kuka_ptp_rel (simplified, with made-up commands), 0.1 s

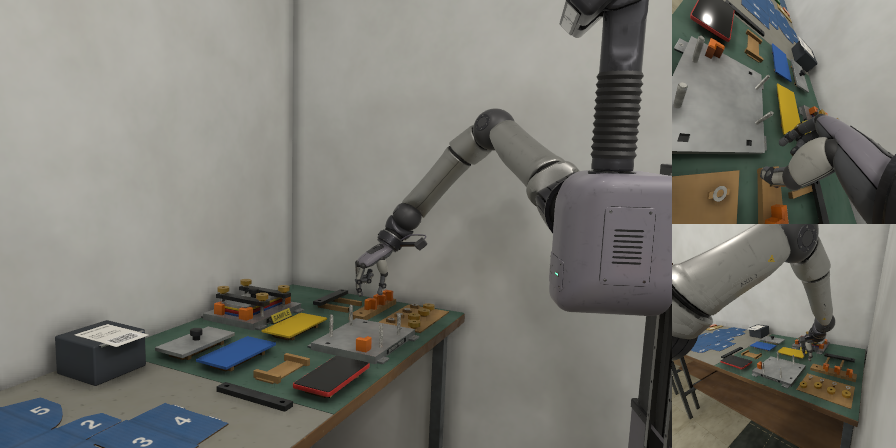R joints 148 48 -25 93 32 -30 -105, 450 -413 934, 0 0 -100, 89 45 0, 23, tips 12 15 105, 12 64 106, 5 37 62, -8 34 55. Torso joints 809. Base. Camera 361 1003 1307, 12 -98 -15, -99 -13 2

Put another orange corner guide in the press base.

PTP_REL {A1 0.39, A2 0.59, A3 -0.31, A4 0.42, A5 3.37, A6 6.14, A7 3.73}
GRIP(22.6)
